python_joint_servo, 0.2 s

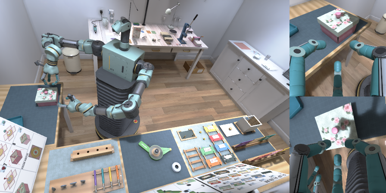R joints 83 70 -68 132 121 -124 -73, 425 -353 169, 32 -12 -94, -94 8 -33, 33, tips 0 -24 147, 21 12 146, -21 12 146. L joints 87 15 -111 93 -22 14 -145, 475 -179 104, -3 -91 -40, -87 -17 46, 56, tips 0 36 146, 31 -18 147, -31 -18 147. Torso joints 308. Base. Camera 895 471 987, -67 -17 -72, -43 88 19
right.servo_j([1.452, 1.214, -1.190, 2.297, 2.116, -2.164, -1.266])
right.gripper.move(0.033)
right.move_thumb(0.000, -0.024, 0.147)
right.move_index(0.021, 0.012, 0.146)
right.move_middle(-0.021, 0.012, 0.146)
left.servo_j([1.522, 0.265, -1.932, 1.616, -0.379, 0.252, -2.528])
left.gripper.move(0.056)
left.move_thumb(0.000, 0.036, 0.146)
left.move_index(0.031, -0.018, 0.147)
left.move_middle(-0.031, -0.018, 0.147)
torso.move(0.308)
base.move(0.000, 0.000, 0.000)

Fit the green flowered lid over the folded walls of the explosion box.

right.servo_j([1.481, 1.229, -1.192, 2.356, 2.129, -2.179, -1.216])
right.move_index(0.021, 0.013, 0.146)
left.servo_j([1.524, 0.268, -1.930, 1.616, -0.380, 0.258, -2.529])
left.move_index(0.031, -0.018, 0.146)
